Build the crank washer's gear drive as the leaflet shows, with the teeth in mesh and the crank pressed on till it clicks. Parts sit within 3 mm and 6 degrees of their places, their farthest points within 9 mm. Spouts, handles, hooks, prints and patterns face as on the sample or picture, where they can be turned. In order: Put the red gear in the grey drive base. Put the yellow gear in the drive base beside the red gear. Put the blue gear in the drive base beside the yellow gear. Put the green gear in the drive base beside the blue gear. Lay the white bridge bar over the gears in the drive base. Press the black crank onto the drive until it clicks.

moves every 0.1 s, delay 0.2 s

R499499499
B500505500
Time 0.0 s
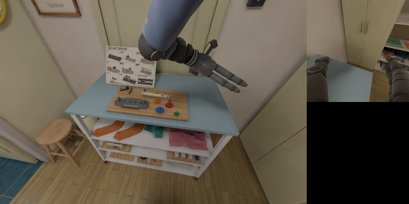C542 R576562363589544514515501401152t500408677i515590678m485590678e541439297

B500517500
B500532500
B500544500
B500551500
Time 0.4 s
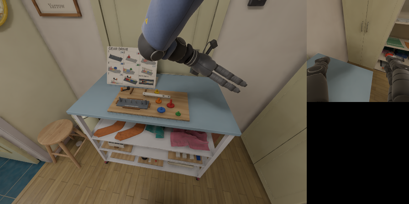C542 R575562363588545514515501401152t500408677i515590678m485590678e538439297

R498498499 B500552500
B500548500
B500537500
B500522500
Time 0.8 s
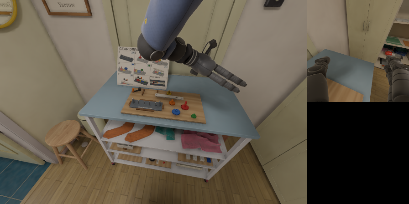C542 R576562363589544514515501401152t500408677i515590678m485590678e542439296

hold
hold
hold
hold
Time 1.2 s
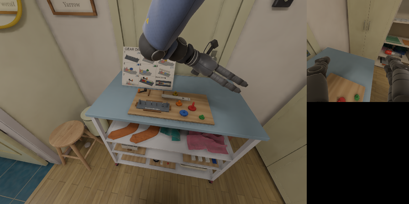C542 R577562363589544514515501401152t500408677i515590678m485590678e542439297

hold
hold
hold
hold
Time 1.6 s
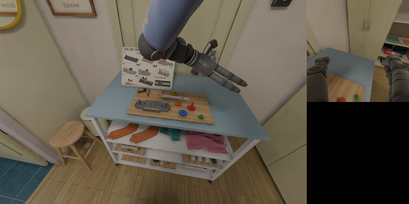C542 R576562363589544514515501401152t500408677i515590678m485590678e541439297

hold
hold
hold
hold
hold
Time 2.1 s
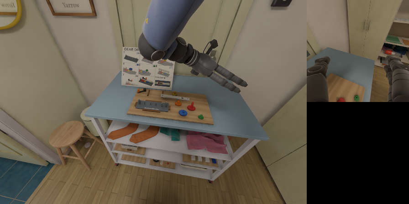C542 R576562363589544514515501401152t500408677i515590678m485590678e541439297

hold
R498503501500501504500t500506500i500494500m500494500e504500500
R496509503500501508500t500512500i500488500m500488500e507497497
R494514506500501512500t500511500i500489500m500489500e513496496
R491517508500502515500t500509499i500490499m500490499e527497499
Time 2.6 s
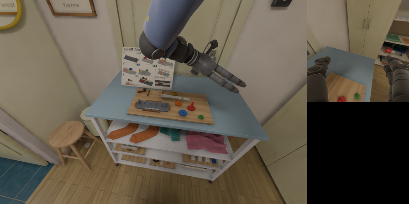C542 R576564364586549513514502401145t500415677i515583679m485583679e542438296

R491519509500503517500t500507499i500490499m500490499e541500504
R492520510500502518500t500506500i500489500m500489500e550503508
R492521509500502518500t500506500i500488500m500488500e559509512
R492520508500503517500t500507500i500488500m500488500e560512512
